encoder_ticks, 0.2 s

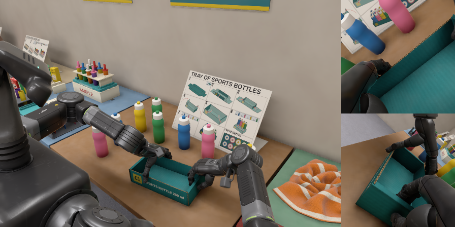R joints 59 44 -51 88 109 -77 -64, 473 -150 41, -3 23 -97, -10 97 23, 3, tips 16 46 121, 24 63 125, 7 63 125, -10 43 56, -22 42 51. L joints 90 23 -96 115 46 -89 98, 454 17 46, 0 0 -100, -100 -5 0, 96, tips 14 24 116, 20 -121 115, 4 -117 119, -13 -116 116, -28 -110 98. Torso joints 242. Base. Camera -103 -510 699, 68 56 -48, 61 -79 -4
2714,2549,1473,3051,3285,1173,1315,3,16,46,121,24,63,125,7,63,125,-10,43,56,-22,42,51,3077,2305,955,3358,2573,1032,3166,96,14,24,116,20,-121,115,4,-117,119,-13,-116,116,-28,-110,98,242,0,0,2048

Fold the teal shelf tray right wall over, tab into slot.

2713,2548,1470,3053,3279,1175,1316,0,18,67,110,21,49,119,5,50,118,-10,43,56,-22,42,51,3076,2304,954,3357,2572,1032,3167,96,15,24,116,20,-120,115,4,-116,120,-12,-115,117,-28,-111,98,242,0,0,2048
